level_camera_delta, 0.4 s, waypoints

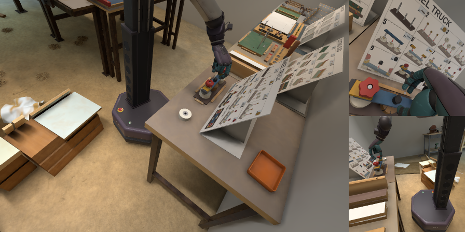R 298 481 671, 0 100 0, 63 0 -77, 34, tips 15 22 124, 24 71 125, 6 71 125, -10 40 67, -21 39 60. Base. Camera 1412, 13 78 61, 99 -17 0

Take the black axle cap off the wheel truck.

R501537500500500500501t500500500i500500500m500500500r500500499l499500500 B500500500
